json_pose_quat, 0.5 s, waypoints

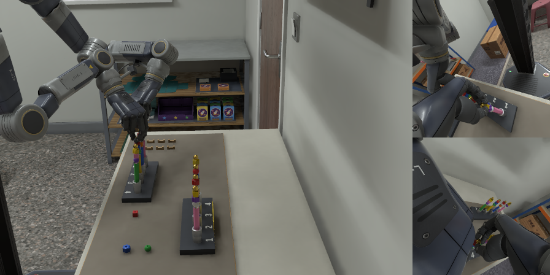R 413 -26 938, 0 0 -100, 78 -62 0, 6, tips 15 36 124, 24 59 125, 6 55 125, -10 42 56, -22 41 51. L 413 84 937, 0 0 -100, 62 79 0, 6, tips 16 -35 125, 24 -53 125, 6 -58 127, -10 -42 56, -22 -41 51. Base. Camera 631 -1271 1462, -1 92 -39, 100 0 -3
{"right": {"position": [0.413, -0.026, 0.938], "rotation": [0.001, -0.900, -0.436, 0.001], "gripper": 0.006, "thumb": [0.015, 0.036, 0.124], "index": [0.024, 0.059, 0.125], "middle": [0.006, 0.055, 0.125], "ring": [-0.010, 0.042, 0.056], "little": [-0.022, 0.041, 0.051]}, "left": {"position": [0.413, 0.084, 0.937], "rotation": [0.001, -0.328, -0.945, 0.002], "gripper": 0.006, "thumb": [0.016, -0.035, 0.125], "index": [0.024, -0.053, 0.125], "middle": [0.006, -0.058, 0.127], "ring": [-0.010, -0.042, 0.056], "little": [-0.022, -0.041, 0.051]}, "base": [0.000, 0.000, 0.000]}

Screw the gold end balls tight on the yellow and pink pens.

{"right": {"position": [0.412, -0.027, 0.937], "rotation": [0.004, -0.690, -0.723, 0.002], "gripper": 0.018, "thumb": [0.015, 0.031, 0.124], "index": [0.024, 0.064, 0.125], "middle": [0.006, 0.064, 0.125], "ring": [-0.010, 0.041, 0.062], "little": [-0.022, 0.039, 0.056]}, "left": {"position": [0.412, 0.085, 0.938], "rotation": [0.000, 0.024, -1.000, 0.000], "gripper": 0.019, "thumb": [0.016, -0.030, 0.125], "index": [0.024, -0.063, 0.125], "middle": [0.006, -0.064, 0.126], "ring": [-0.010, -0.040, 0.062], "little": [-0.022, -0.040, 0.055]}}
